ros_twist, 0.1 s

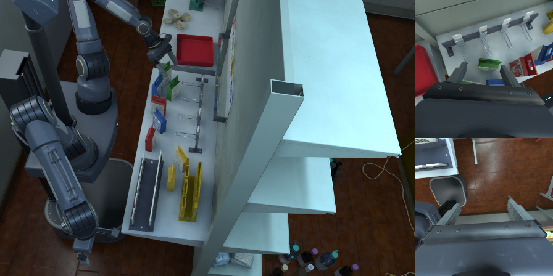R 224 -547 223, 0 0 -100, 0 -100 0, 110. L 379 294 158, 57 -27 -78, -43 -90 0, 78. Base. Camera 459 -895 1436, 7 55 -83, 99 7 13

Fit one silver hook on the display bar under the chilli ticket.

right_twist: {linear: {x: 0.000, y: 0.000, z: 0.000}, angular: {x: 0.00, y: 0.00, z: 0.00}}
right_gripper: {position: 0.110}
left_twist: {linear: {x: 0.093, y: 0.039, z: -0.004}, angular: {x: 0.07, y: 0.20, z: 0.32}}
left_gripper: {position: 0.078}
cmd_vel: {linear: {x: 0.000, y: 0.000}, angular: {z: 0.00}}
